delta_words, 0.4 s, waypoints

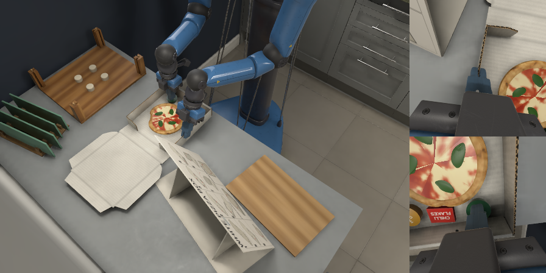R -149 1077 931, 0 100 0, -78 0 63, 0. L -83 1063 734, -21 91 -35, -77 6 63, 2. Base. Camera 1109, -1 83 56, 100 1 0

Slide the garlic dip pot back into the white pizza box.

R left 18 down 2 away 1 tipaway 0 L down 1 tipaway 0 close 2 B500500500
